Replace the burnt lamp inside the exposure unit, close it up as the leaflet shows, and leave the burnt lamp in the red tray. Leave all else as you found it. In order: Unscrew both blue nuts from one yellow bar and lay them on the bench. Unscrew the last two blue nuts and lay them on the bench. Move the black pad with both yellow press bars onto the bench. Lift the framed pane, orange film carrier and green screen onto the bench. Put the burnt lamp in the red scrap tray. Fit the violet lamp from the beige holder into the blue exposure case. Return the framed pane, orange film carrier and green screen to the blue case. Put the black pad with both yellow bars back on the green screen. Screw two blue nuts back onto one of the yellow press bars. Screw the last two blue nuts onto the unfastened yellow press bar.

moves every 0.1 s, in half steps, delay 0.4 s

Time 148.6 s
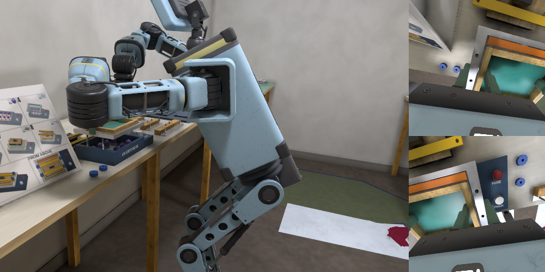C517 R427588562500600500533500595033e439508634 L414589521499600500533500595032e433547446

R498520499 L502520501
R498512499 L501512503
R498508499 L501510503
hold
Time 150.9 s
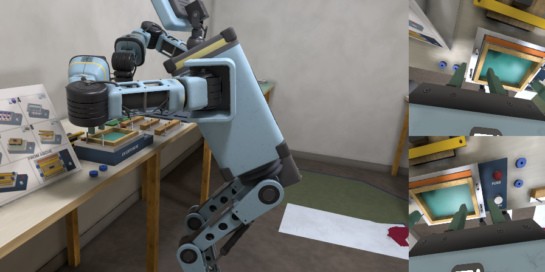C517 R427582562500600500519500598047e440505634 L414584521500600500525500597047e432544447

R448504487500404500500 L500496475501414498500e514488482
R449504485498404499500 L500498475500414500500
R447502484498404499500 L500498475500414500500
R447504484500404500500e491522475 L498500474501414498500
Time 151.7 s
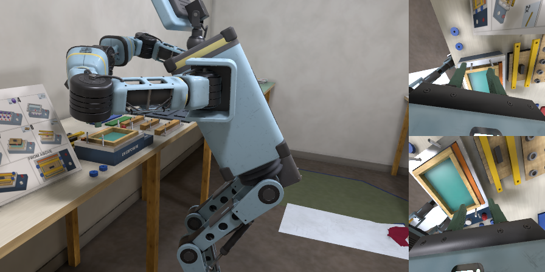C517 R406580556500600500407500536050e434518628 L414580512500600500417500555047e437541440

R449504485498404499500 L500498475501416498500
R449504485498408499500 L500500475501418498500
R450510488499410502500 L499500477500418500500
R453524487499412502500 L499498477500416500500e515494485
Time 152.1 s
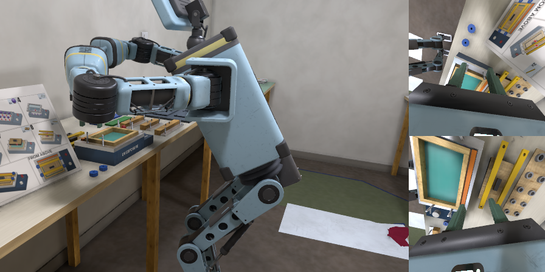C517 R395580553500600500407500464053e432524620 L413579507499600500400499492047e441540436

R461540489500428500500 L499498477501418498500e519490481
R479552493500460500500 L499498479501428498500
R492552498499486502500 L499498484500444500500
R499542502 L501502489500462500500
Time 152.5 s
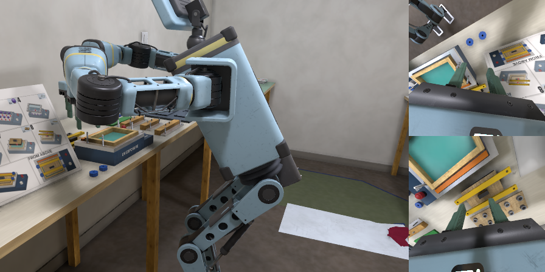C517 R383585550501600500457500410053e432530610 L413579501500600500430500429047e444539432

R499522502 L499500493500476500500
R501512498 L500500496500484500500
R501506498 L499500497500490500500
R500502500
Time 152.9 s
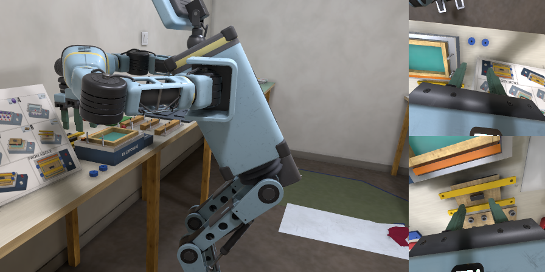C517 R381594550501600500468500405053e432535607 L413579498500600500460500408047e447539430

hold
hold
R496518500
R494536499
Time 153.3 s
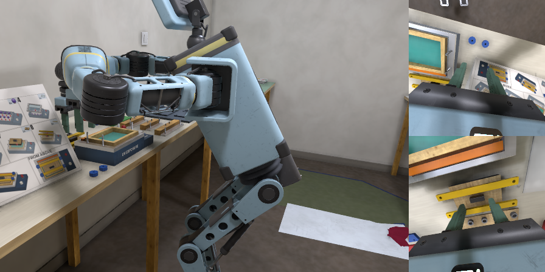C517 R381596550500600500467500405053e431536607 L413579497500600500468500405047e447539429

R496546498 L500500500
R497542501
R499532502
R500518500
R500508500
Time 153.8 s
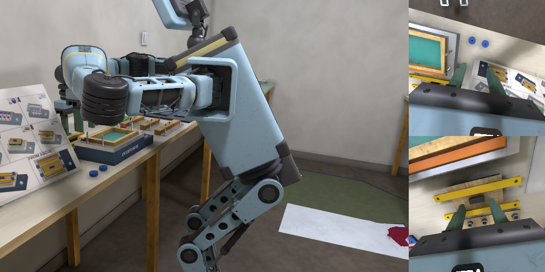C517 R380602549500600500467500406053e432540606 L413579497500600500468500405047e447539429

R500504500
hold
R500500500500500500479
hold
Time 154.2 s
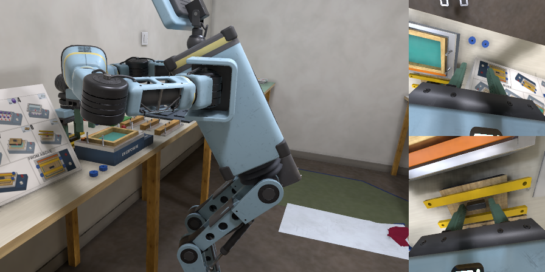C517 R380607550500600500467500406053e432543606 L413579497500600500468500405047e447539429

hold
hold
hold
hold
hold
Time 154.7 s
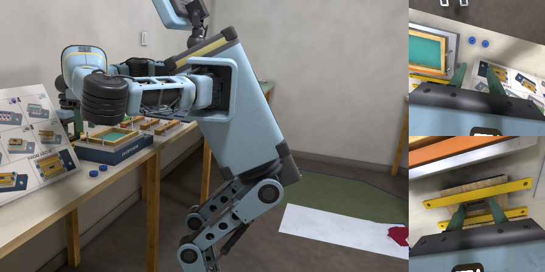C517 R380607550500600500467500406052e432543606 L413579497500600500468500405047e447539429

hold
R500500500500500500490
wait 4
R500478500
R500456500
R500440500
R500432500
R500430500
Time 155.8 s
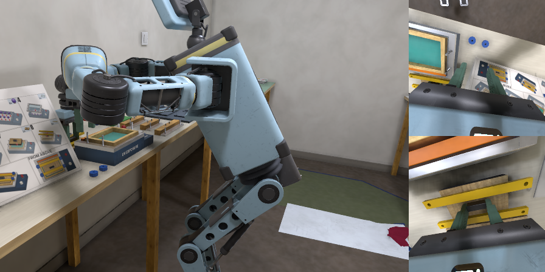C517 R380607550501600500467500406039e432542606 L413579497500600500468500405047e447539429

R503432499
R518438496
R535444493
R557466489
